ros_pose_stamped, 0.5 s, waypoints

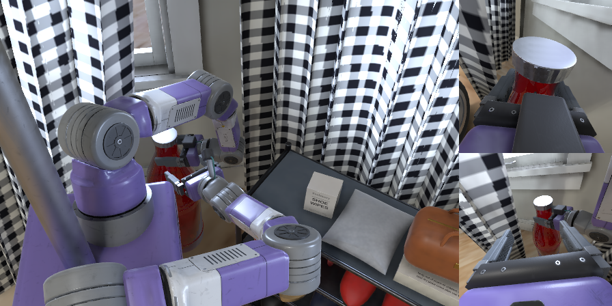R 184 348 585, -39 85 -35, 91 42 1, 94. L 124 543 469, -91 36 -21, 36 93 1, 82. Camera 176 -470 1479, 10 69 -72, 99 -16 -1
right_pose: {position: {x: 0.1835, y: 0.3481, z: 0.5852}, orientation: {x: -0.441, y: -0.693, z: -0.310, w: 0.480}}
right_gripper: {position: 0.0940}
left_pose: {position: {x: 0.1242, y: 0.5426, z: 0.4691}, orientation: {x: -0.141, y: -0.766, z: -0.120, w: 0.616}}
left_gripper: {position: 0.0816}

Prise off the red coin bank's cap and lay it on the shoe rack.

right_pose: {position: {x: 0.1433, y: 0.4333, z: 0.5942}, orientation: {x: -0.477, y: -0.686, z: -0.323, w: 0.444}}
left_pose: {position: {x: 0.1297, y: 0.5248, z: 0.4723}, orientation: {x: -0.174, y: -0.756, z: -0.167, w: 0.609}}
left_gripper: {position: 0.0718}
